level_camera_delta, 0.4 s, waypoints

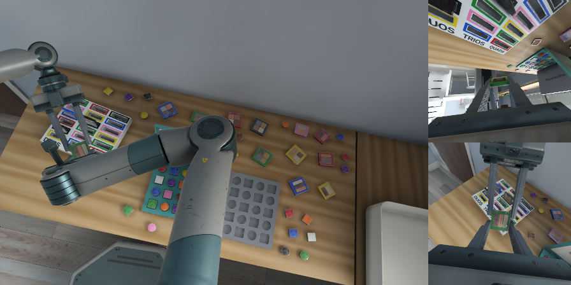R -334 842 282, -21 82 53, 93 0 37, 51. L -348 824 316, 30 57 -76, 93 0 37, 51. Camera 978, 7 93 37, 100 -7 0

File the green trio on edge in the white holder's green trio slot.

R500499500500500500511 L501500501500500500494
